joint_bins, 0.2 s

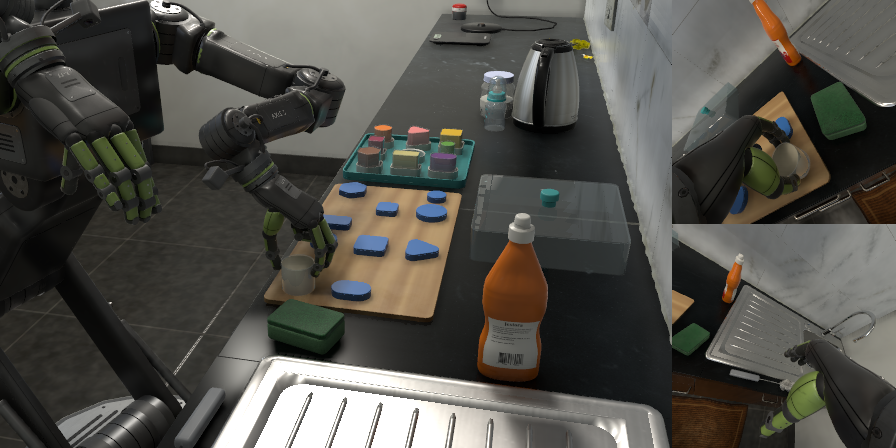R joints 77 67 -40 114 75 -99 38, 451 -331 290, 0 0 -100, 100 0 0, 96, tips 15 -12 123, 21 106 124, 4 106 125, -13 107 122, -28 104 102. L joints 71 14 -84 105 36 -103 99, 467 0 51, -1 0 -100, -96 -28 0, 46, tips 15 -16 125, 24 -77 126, 6 -78 126, -10 -40 66, -21 -39 59. Torso joints 388. Base. Camera 1033 -844 602, -46 78 -43, 87 50 -1

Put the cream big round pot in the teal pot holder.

128 128 128 128 128 128 128 255 128 128 128 128 128 128 128 128 128 128 128 128 128 128 128 129 128 129 128 129 128 127 80 128 122 126 128 132 127 128 132 126 128 128 127 129 128 127 128 128 128 128
